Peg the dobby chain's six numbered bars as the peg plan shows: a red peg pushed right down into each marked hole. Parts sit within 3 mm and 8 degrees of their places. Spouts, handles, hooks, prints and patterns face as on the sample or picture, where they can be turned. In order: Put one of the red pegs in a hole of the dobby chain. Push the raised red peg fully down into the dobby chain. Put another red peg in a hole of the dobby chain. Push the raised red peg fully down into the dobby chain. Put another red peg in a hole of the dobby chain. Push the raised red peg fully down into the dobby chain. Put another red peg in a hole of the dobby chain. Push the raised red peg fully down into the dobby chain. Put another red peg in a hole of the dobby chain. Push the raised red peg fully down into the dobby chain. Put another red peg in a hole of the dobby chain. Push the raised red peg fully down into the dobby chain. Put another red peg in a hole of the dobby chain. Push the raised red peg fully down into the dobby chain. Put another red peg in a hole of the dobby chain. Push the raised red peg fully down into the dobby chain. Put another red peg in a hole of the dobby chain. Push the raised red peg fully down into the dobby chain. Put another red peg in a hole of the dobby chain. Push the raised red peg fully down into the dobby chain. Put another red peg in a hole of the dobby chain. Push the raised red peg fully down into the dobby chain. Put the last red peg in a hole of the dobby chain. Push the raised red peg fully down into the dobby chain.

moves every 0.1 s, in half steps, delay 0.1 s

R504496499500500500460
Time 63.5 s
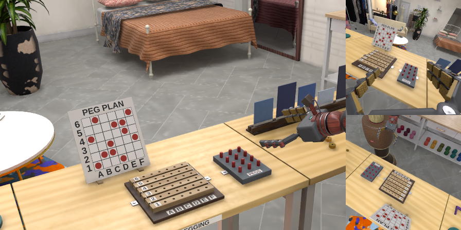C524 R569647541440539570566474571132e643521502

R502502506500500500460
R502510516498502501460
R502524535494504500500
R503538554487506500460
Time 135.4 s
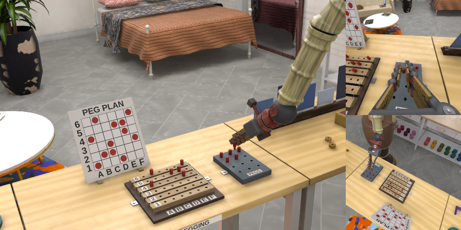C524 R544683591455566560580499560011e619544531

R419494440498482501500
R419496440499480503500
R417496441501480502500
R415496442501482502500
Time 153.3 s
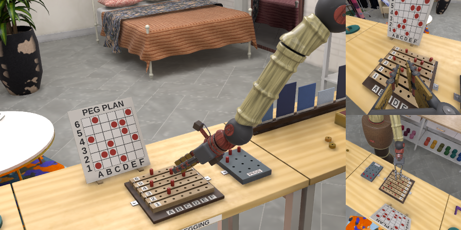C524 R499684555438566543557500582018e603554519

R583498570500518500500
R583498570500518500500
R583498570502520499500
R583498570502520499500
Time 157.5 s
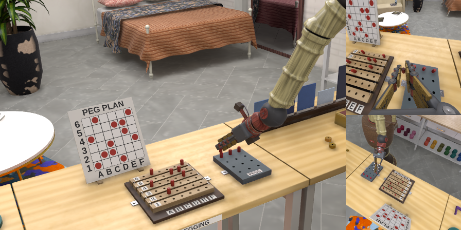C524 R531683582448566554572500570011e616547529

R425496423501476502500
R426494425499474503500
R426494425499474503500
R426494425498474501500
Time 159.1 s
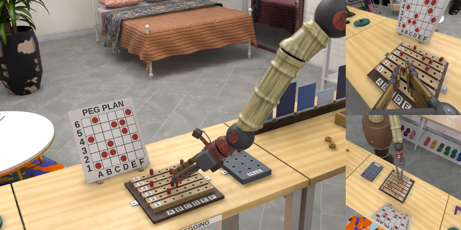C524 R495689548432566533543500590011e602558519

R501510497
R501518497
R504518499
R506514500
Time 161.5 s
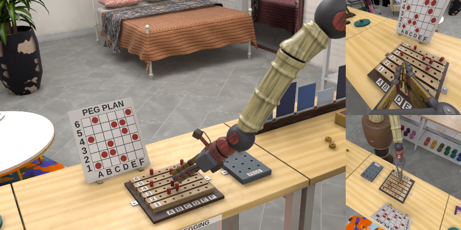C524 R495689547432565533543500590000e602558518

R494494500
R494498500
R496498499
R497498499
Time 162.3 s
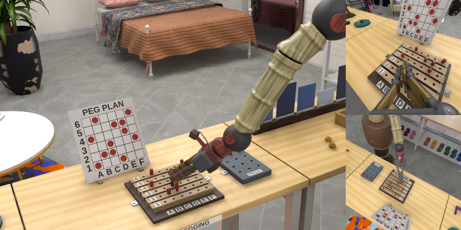C524 R492690548431565533544500590000e601559518

R514532497
R515540499
R513538500
R515538499
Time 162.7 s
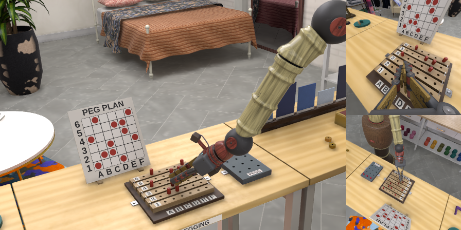C524 R492692547431564533544500590000e600562518

R515540499
hold
hold
R510528498
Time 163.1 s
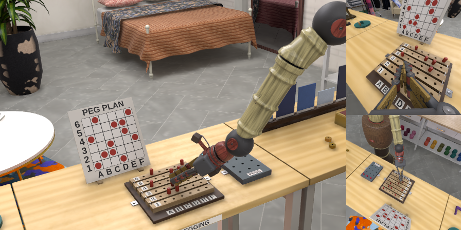C524 R492692547430563534544500590000e600563518

R506512500497500492518
R507486502
R511462507
R531450527498506501500
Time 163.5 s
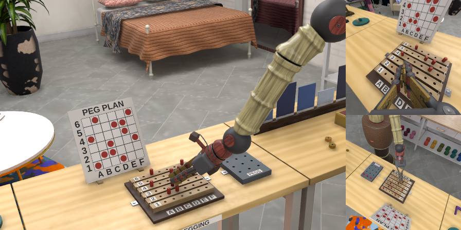C524 R493690548433566533544499590000e601559519

R554454549499510503500
R573478565500514500500
R576492574500518500500
R576498579500522500500
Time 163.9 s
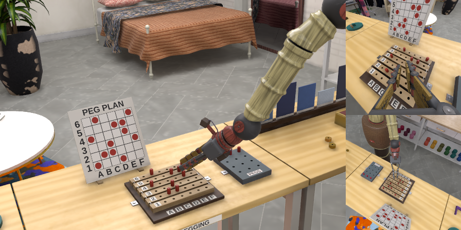C524 R504684558435566538550500586017e608553522

R577500578500524500500
R579498578502526499500
R581496577502526499500
R579498578502526499500
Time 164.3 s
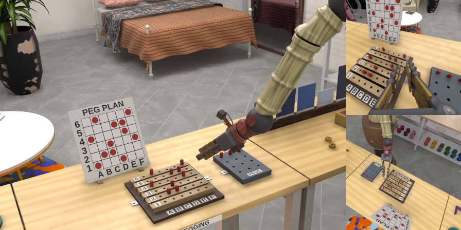C524 R519684575442566548564500577018e613550527

R579498578500526500500
R580498579502526499500
R580496579502524499500
R580500579502524499500
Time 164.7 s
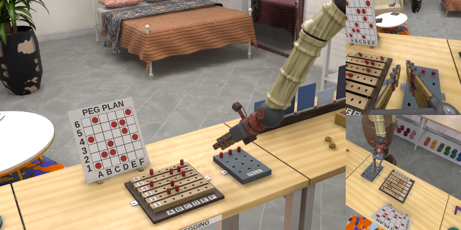C524 R538684593452566559578500563018e619548533

R577500578500522500500
R573512571500518500500
R565522562502514499500
R542530540502510499500
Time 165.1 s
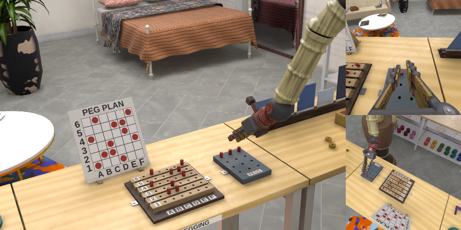C524 R551686607459566564585501553018e623548538

R519526518
R506514504
R504502499
hold
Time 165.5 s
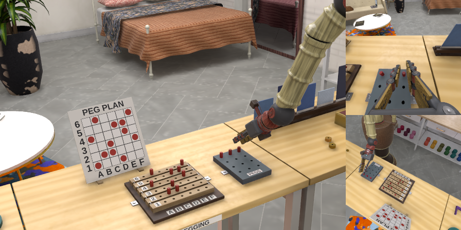C524 R555691611461565565586500551018e622552542

hold
R504504499
R504512499
R504522499
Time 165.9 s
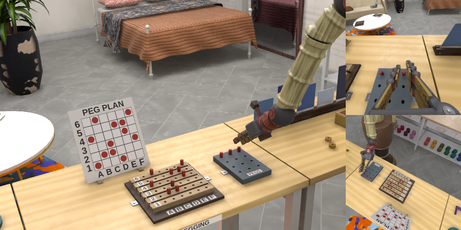C524 R555692610462565565586500551018e622552542

R502526499
R502522499
R504514499
R504506499
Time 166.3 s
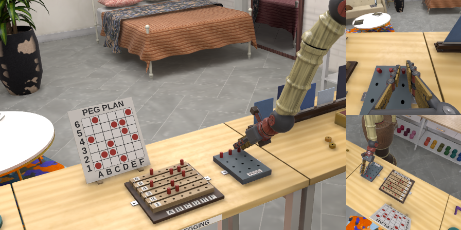C524 R555698610462565565586500551018e619557543

hold
hold
R503496501500500500482
hold
hold
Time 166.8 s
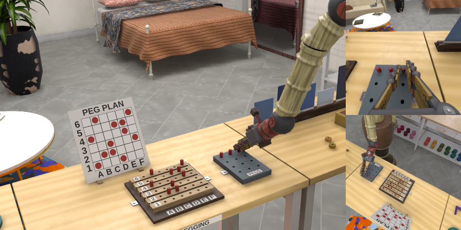C524 R555698610462565565586500551018e619557544

hold
hold
hold
hold
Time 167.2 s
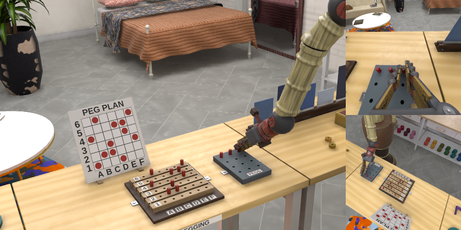C524 R555698610462565565586500551012e619557544

hold
hold
hold
R504484499
R501468497
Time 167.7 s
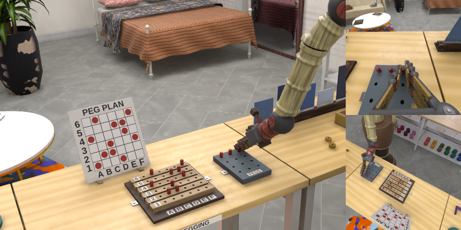C524 R555698610462565565586500551011e619557543

R499444496
R493430488500498500500
R474434469501494502500
R455454446500490500500
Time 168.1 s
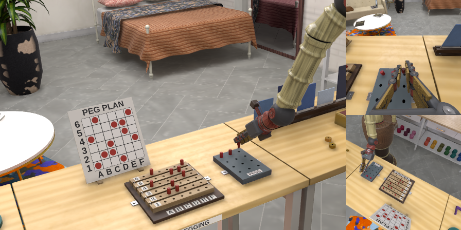C524 R554687608461565565586500552011e624548539

R438476429500486500500
R426490420500484500500
R427498416500482500500
R427496416499482503500
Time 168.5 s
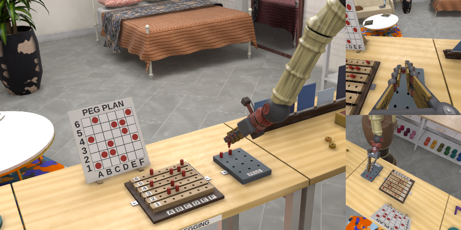C524 R540683593455565561580499560011e619547532

R429494415499480503500
R429496415498478501500
R427496416498478501500
R427496416498478501500
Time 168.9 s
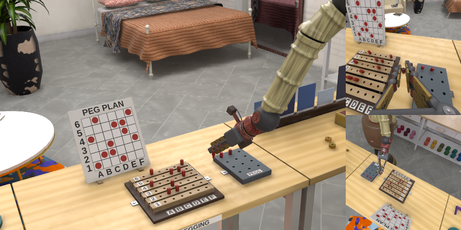C524 R526683578448565555572500569011e615548526

R427496416500478500500
R429496415500478500500
R427494416499478503500
R429494415499480503500
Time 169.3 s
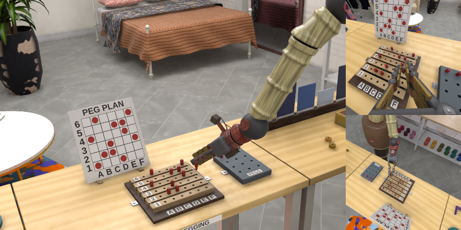C524 R510683560441565547561499579011e609550520

R427494416498482501500
R428498418498482501500
R431508423501484502500
R443518431501488502500
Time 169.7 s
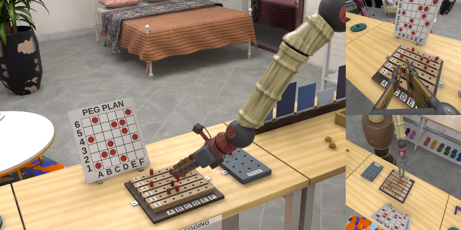C524 R492683541434566537549500587011e600555512

R465524457498492501500
R485524482
R499514496
hold
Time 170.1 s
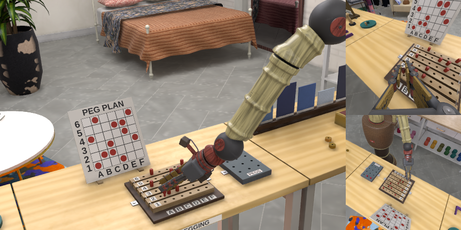C524 R484689533433566534545500589011e596560510

R503494501501500502500
R504496501
hold
R502498499
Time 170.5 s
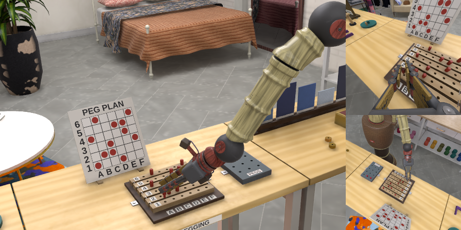C524 R485689533432565534545500589011e596561510

R503504501
R503512501
R504518501
R504518501
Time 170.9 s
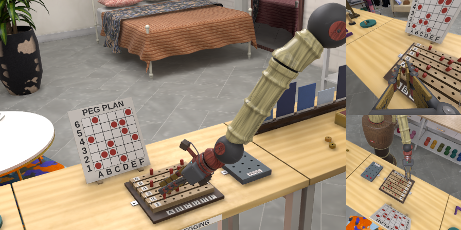C524 R484691533432565534545500589011e595563510

R506514500
R506508500
R510510498
R510512498
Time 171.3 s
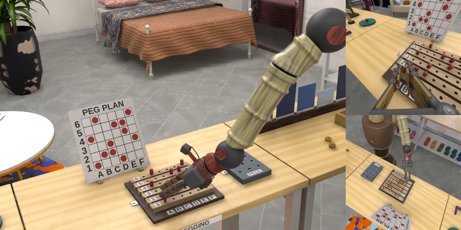C524 R485694533431564534545500589011e595565510

hold
R508510499
hold
hold
R506502500
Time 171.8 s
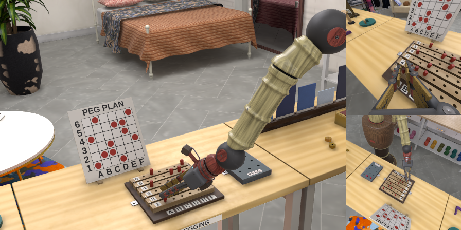C524 R485694533431564534545500589011e595565510

R502498499499500496510
R502496499499500498507
hold
hold
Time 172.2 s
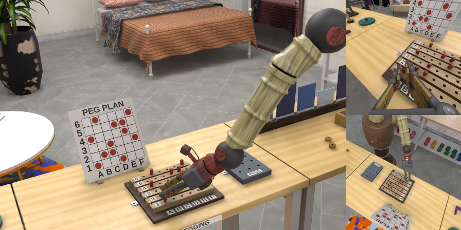C524 R485695533432565534545500589014e594565510

R504494501
R504484501
R504474501500500500482
R502468499
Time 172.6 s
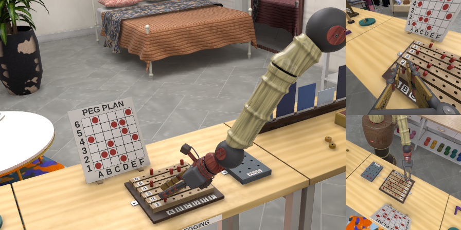C524 R485692533432565534545500589015e595563510

R502470499
R500476500
R498486501
R494494500
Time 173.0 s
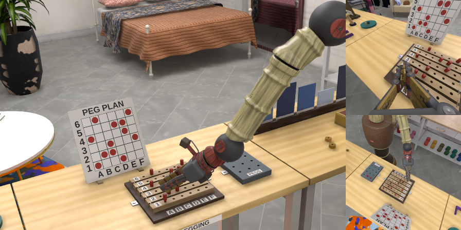C524 R484688533432565534545500589000e596560510

R491498499
R494498500
R497500499
R502504499
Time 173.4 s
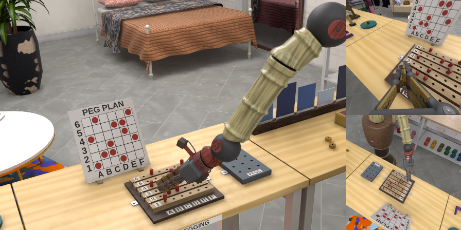C524 R482689533432565534545500589000e595561510

R504508501
R508514499e485516499
R511522500e483520500
R513534500e481526501
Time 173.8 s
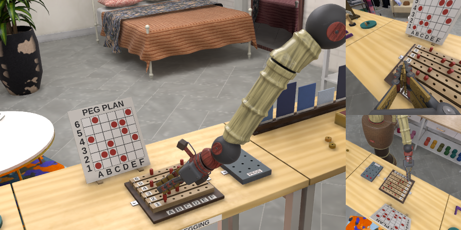C524 R482690533431564534545500589000e594562510

R513542500
R513538500
R515540501
R515542501
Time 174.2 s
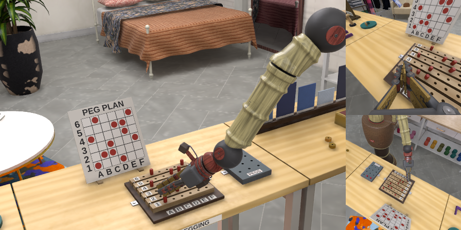C524 R483692533430563535545501589000e593565510

hold
hold
R511530502
R509514501497498492518
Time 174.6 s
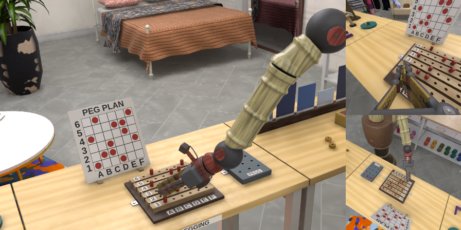C524 R482692533431563535545500589000e593565510

R505490502498500494500
R509464507
R525450527500504500500
R545452548500508500500
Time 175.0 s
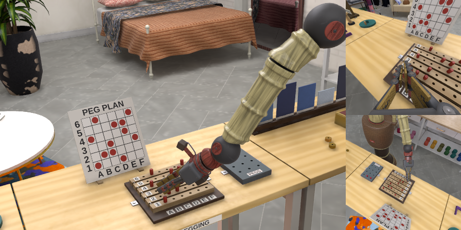C524 R484687535432565535546500589010e596559511

R564474566500510500500
R570490577500514500500
R572498582500516500500
R572498580499518498500
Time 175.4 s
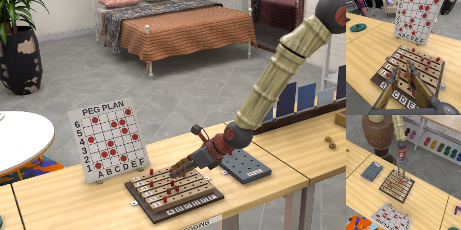C524 R496684548435565540553500585018e601554515

R571498578499518498500
R572498580500520500500
R572498582500520500500
R572496580500520500500
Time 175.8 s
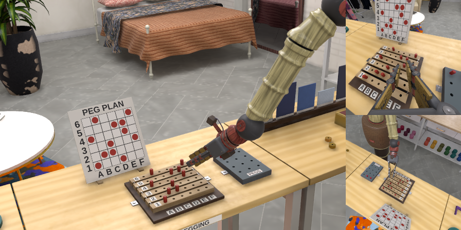C524 R510685565441566547563501578018e607551522

R574496580501520497500
R572496580502522499500
R572496580500520500500
R572498580500520500500
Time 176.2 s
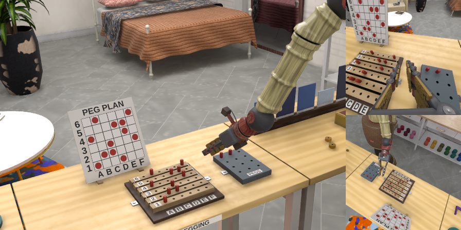C524 R527684584449566556575501567018e614549530

R574498582501518497500
R571500578501516497500
R565510572500512500500
R557524562500510500500
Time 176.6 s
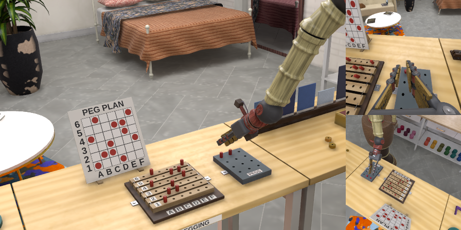C524 R540685598456567560581500559018e618548535

R538528539502508499500
R519524517
R506512504
hold
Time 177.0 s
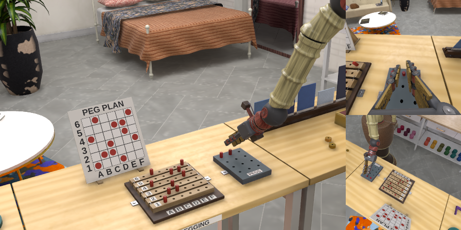C524 R546691606458566562583500556018e619552540

hold
hold
R504502499
R502510499
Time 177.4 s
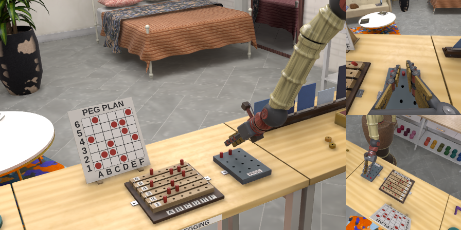C524 R546691606459566562583500555018e618552540

R502522499
R502528499
R504524499
R504514499
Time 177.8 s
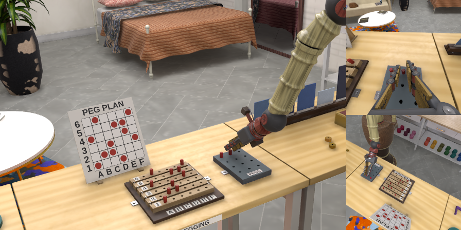C524 R546697606459567562583500555018e616557542

hold
hold
hold
R503498501500500500482
hold
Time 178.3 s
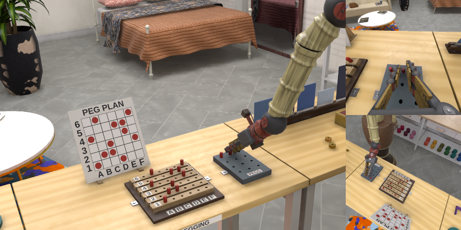C524 R546698606459566562583500555018e616557542

hold
hold
hold
hold
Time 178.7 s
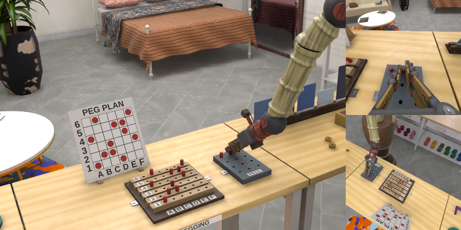C524 R546698606459566562583500555012e616558542

hold
hold
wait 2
R504484499
R501470497
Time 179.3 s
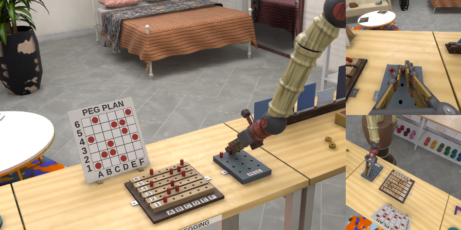C524 R546697606459566562583500555011e616557542

R501448496
R495432491500498500500
R480434473498492501500
R461452450498488501500
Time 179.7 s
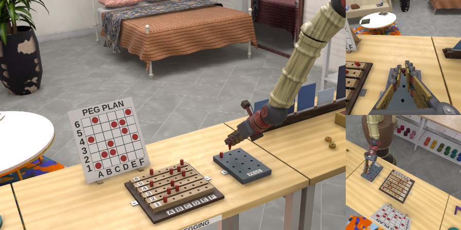C524 R545687604458566562583500556011e619551539

R444474433500486500500
R433490422500484500500
R429496417500480500500
R431496416500478500500
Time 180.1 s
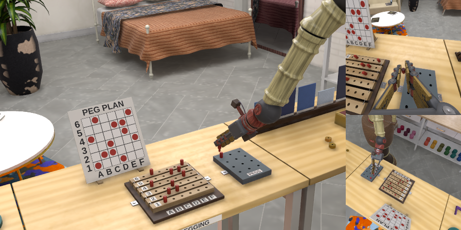C524 R530683588451567556575500566011e616547531

R434494418499480503500
R435496420499480503500
R438508424498482501500
R447520436498486501500
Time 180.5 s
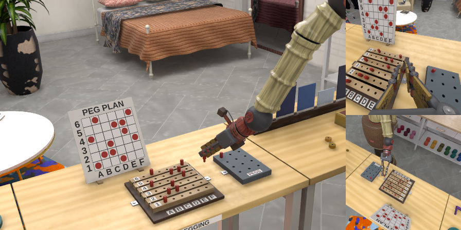C524 R516684571444567549565500576011e611549525

R468526458
R487524481501496502500
R501514496
hold
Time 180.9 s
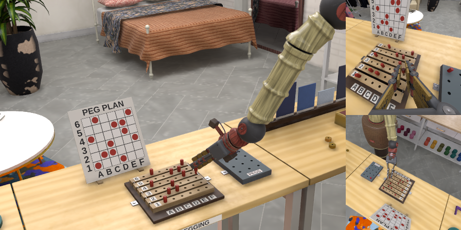C524 R511689565442566547562500578011e607554523

hold
hold
R502504499
R502510499
